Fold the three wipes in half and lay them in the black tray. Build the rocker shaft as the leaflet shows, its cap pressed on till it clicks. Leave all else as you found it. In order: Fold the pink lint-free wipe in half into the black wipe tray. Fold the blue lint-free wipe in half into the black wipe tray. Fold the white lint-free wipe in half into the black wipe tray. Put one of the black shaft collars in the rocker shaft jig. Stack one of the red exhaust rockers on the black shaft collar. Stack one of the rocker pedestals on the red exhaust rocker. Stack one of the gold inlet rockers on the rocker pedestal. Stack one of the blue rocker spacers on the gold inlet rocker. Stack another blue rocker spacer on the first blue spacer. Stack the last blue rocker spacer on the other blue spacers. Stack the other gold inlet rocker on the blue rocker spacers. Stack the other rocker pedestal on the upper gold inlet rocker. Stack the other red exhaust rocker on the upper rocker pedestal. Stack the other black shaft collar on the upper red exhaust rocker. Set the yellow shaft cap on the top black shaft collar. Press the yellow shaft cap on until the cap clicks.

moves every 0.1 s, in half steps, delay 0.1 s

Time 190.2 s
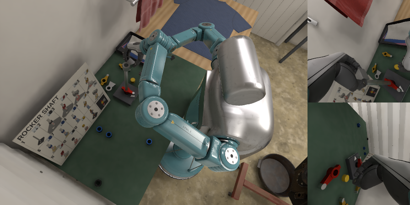C563 R512732410444581517470500405005t515537624i521557625m505557625e602699465 L496684389479595478573500431028t516474624i521430625m504433625e517645310

L500504500e501494498
L499508502e503490497
L500510500e503490500
L500512500e501494496
L498510499e500498500
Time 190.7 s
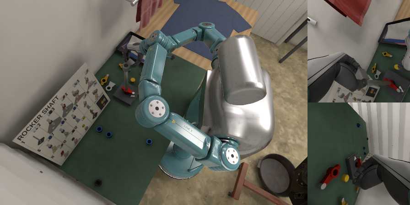C563 R512732410444581517470500405005t515537624i521557625m505557625e602698465 L496685390479595478573500431028t516474624i521430625m504433625e517644310

L500508500e500500500
hold
L500502500
hold
hold
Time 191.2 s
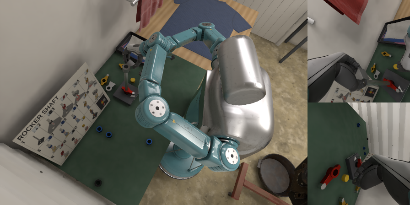C563 R512732410444581517470500405005t515537624i521557625m505557625e602698465 L496687390479595478573500431028t516474624i521430625m504433625e517644310

R497498507500502497500t500494500i500506500m500506500 L500504500
R489496517498502496500t500488500i500511500m500512500 L500510500
R483494525498504493500t500485500i500515500m500514500 L500516500
R479494529496506492500m500510500 L500520500500498500500
R478496531496506489500 L500522500
R479496529496506489500 L500526500500498500500
